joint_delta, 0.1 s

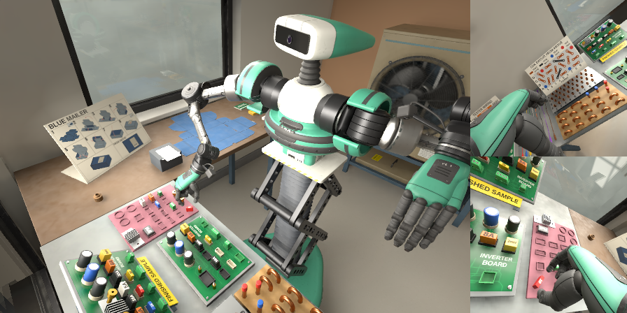R joints 55 67 -84 130 23 -77 100, 395 -214 51, 0 8 -100, 91 -42 -4, 21, tips 15 21 125, 15 72 125, 7 44 75, -10 40 66, -21 39 59. L joints 112 115 -69 130 99 -88 16, 297 420 394, 0 -1 -100, -100 0 0, 96, tips 15 12 123, 21 -106 124, 4 -106 125, -13 -107 122, -28 -104 102. Torso joints 308. Base. Camera 775 449 783, -56 -60 -57, -73 69 0

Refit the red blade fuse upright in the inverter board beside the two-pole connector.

R495446508483495390566499t500501499i500500500m500500500r500500500l500500500 B500500500
